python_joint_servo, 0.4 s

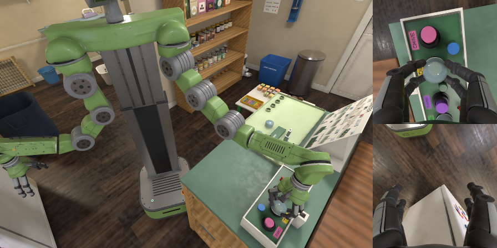R joints 75 -6 45 79 106 164 37, 189 -583 106, 0 0 -100, 100 -10 0, 126, tips 18 -74 147, 18 74 147, -18 74 147, -18 -74 147. L joints 33 52 -2 51 145 130 122, 598 465 116, 7 -20 -98, -94 -34 0, 35, tips 19 26 146, 18 -25 146, -18 -25 146, -18 26 146. Torso joints 696. Base. Camera 801 99 853, -72 11 -69, 22 97 -8
right.servo_j([1.303, -0.110, 0.785, 1.386, 1.845, 2.868, 0.639])
right.gripper.move(0.126)
right.move_thumb(0.018, -0.074, 0.147)
right.move_index(0.018, 0.074, 0.147)
right.move_middle(-0.018, 0.074, 0.147)
right.move_ring(-0.018, -0.074, 0.147)
left.servo_j([0.569, 0.912, -0.038, 0.894, 2.533, 2.276, 2.137])
left.gripper.move(0.035)
left.move_thumb(0.019, 0.026, 0.146)
left.move_index(0.018, -0.025, 0.146)
left.move_middle(-0.018, -0.025, 0.146)
left.move_ring(-0.018, 0.026, 0.146)
torso.move(0.696)
base.move(0.000, 0.000, 0.000)

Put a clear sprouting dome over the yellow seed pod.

right.servo_j([1.303, -0.109, 0.784, 1.386, 1.845, 2.867, 0.639])
left.servo_j([0.524, 0.882, -0.021, 0.930, 2.444, 2.280, 2.162])
left.gripper.move(0.020)
left.move_thumb(0.019, 0.025, 0.146)
left.move_index(0.018, -0.022, 0.145)
left.move_middle(-0.018, -0.023, 0.146)
left.move_ring(-0.018, 0.023, 0.146)
